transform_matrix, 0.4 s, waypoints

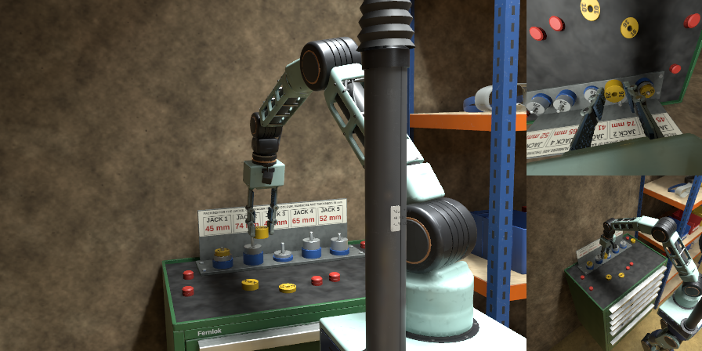R 616 138 128, 19 3 -98, -13 99 1, 41. Base. Camera -647 432 440, 96 -23 -13, -24 -97 -3
matrix: -0.973 -0.134 0.186 0.616 -0.130 0.991 0.035 0.138 -0.189 0.010 -0.982 0.128; gripper: 0.041
base: 0.000 0.000 0.000

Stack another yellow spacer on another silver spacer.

matrix: -0.973 -0.118 0.200 0.677 -0.115 0.993 0.030 0.147 -0.202 0.007 -0.979 0.134; gripper: 0.030
